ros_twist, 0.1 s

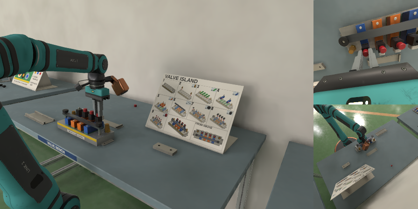R 380 43 111, 0 0 -100, 22 98 0, 17. Camera -385 -568 469, 88 37 -31, 40 -92 4

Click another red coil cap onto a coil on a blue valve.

twist: {linear: {x: -0.002, y: -0.002, z: -0.004}, angular: {x: 0.01, y: 0.02, z: 0.00}}
gripper: {position: 0.028}
